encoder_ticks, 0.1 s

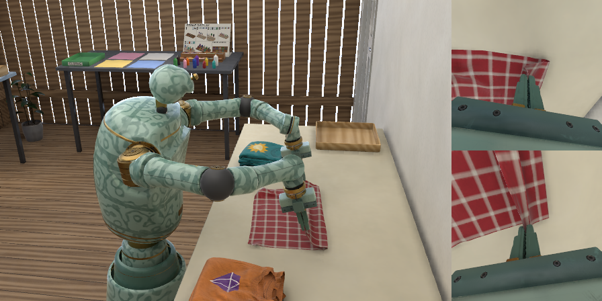R joints 112 32 -105 89 -120 84 -58, 618 -163 81, 26 0 -97, 96 5 26, 2. L joints 99 42 -86 97 105 -99 -2, 598 211 83, 25 0 -97, 97 4 25, 2. Torso joints 222. Base. Camera 611 -1490 919, -17 90 -40, 99 17 -3
3321,2409,848,3065,681,3006,1391,2,3174,2524,1064,3146,3243,918,2029,2,222,0,0,2048

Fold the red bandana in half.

3320,2407,848,3061,682,3005,1389,0,3172,2522,1065,3142,3242,919,2026,0,221,-45,-1,2048
